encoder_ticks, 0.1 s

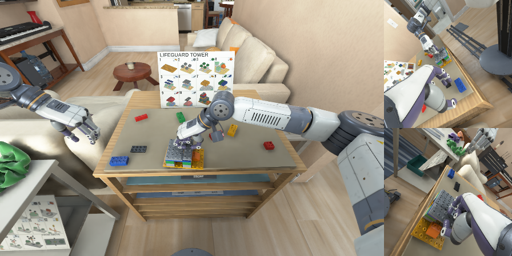R joints 81 32 -86 106 92 -56 -16, 467 14 74, 0 -1 -100, 6 100 -1, 8, tips 18 31 106, 18 62 109, 7 44 68, -10 42 60, -22 40 54. L joints 67 77 -54 101 122 -89 -65, 438 353 164, 0 0 -100, 0 100 0, 43, tips 15 -18 124, 24 -76 126, 7 -76 125, -10 -40 66, -21 -40 59. Torso joints 606. Base. Head 0 45. Camera 131 0 520, 71 0 -71, 0 -100 0
2973,2415,1074,3254,3098,1406,1867,8,18,31,106,18,62,109,7,44,68,-10,42,60,-22,40,54,2810,2928,1432,3195,3435,1036,1313,43,15,-18,124,24,-76,126,7,-76,125,-10,-40,66,-21,-40,59,606,0,0,2048,2049,2559

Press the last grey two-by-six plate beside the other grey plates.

2969,2420,1077,3260,3092,1416,1859,4,17,32,105,19,58,107,7,44,68,-11,42,60,-22,40,54,2810,2928,1432,3194,3435,1036,1313,43,15,-17,124,25,-76,126,7,-75,125,-10,-40,66,-21,-40,59,606,0,0,2048,2048,2559
